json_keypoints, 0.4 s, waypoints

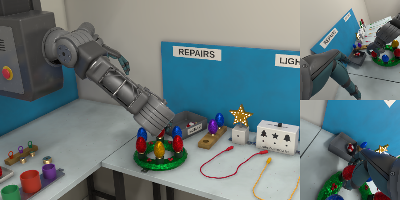R 434 -299 898, 0 0 -100, 92 -40 0, 54, tips 15 12 124, 23 80 125, 6 81 126, -10 41 64. L 455 -61 1126, 0 -3 -100, -61 79 -2, 96, tips 15 12 123, 21 -106 124, 4 -106 125, -13 -107 122. Camera -809 -1073 1610, 78 51 -36, 53 -85 -6
{"right": {"points": [434.0, -298.5, 1018.3, 400.3, -284.3, 898.1, 468.1, -313.7, 898.4], "thumb": [15.1, 12.0, 124.3], "index": [23.4, 80.5, 125.5], "middle": [6.0, 81.3, 125.5], "ring": [-9.8, 41.0, 63.6]}, "left": {"points": [455.9, -57.3, 1246.1, 419.7, -15.2, 1124.9, 490.9, -106.7, 1127.4], "thumb": [15.0, 12.0, 123.1], "index": [21.1, -105.6, 124.2], "middle": [4.0, -106.2, 125.3], "ring": [-12.6, -106.9, 121.5]}}

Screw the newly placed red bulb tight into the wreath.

{"right": {"points": [432.9, -298.3, 1018.1, 398.7, -310.7, 898.1, 467.5, -285.4, 898.2], "thumb": [15.4, 12.1, 124.4], "index": [22.9, 81.4, 125.5], "middle": [6.0, 81.9, 125.5], "ring": [-9.8, 40.5, 65.5]}, "left": {"points": [456.2, -57.5, 1246.2, 420.1, -15.2, 1125.0, 491.3, -106.8, 1127.4]}}
